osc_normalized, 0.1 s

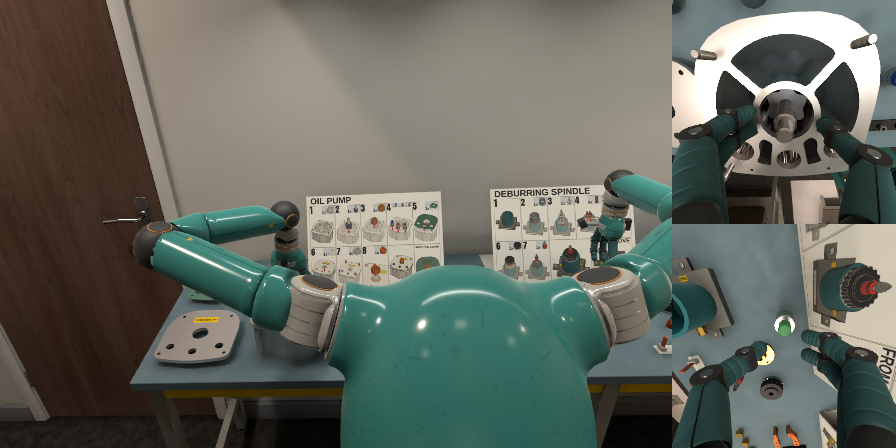R 534 -513 120, 0 -1 -100, 99 -14 0, 37, tips 0 -28 145, 12 27 147, -12 27 147. L 380 342 140, 3 3 -100, -12 -99 -4, 66, tips 0 45 146, 12 -38 146, -12 -38 147. Base. Camera -548 144 828, 88 7 -46, 4 -100 -6

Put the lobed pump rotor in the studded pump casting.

[0.000, 0.000, 0.000, 0.000, 0.000, 0.000, 0.40, 0.000, 0.000, 0.000, 0.000, 0.000, 0.000, 0.000, 0.000, 0.000, 0.014, -0.034, 0.098, 0.000, 0.001, -0.007, -0.21, 0.000, -0.038, 0.004, 0.000, 0.000, 0.000, 0.000, 0.000, 0.000, 0.000, 0.000, 0.000]
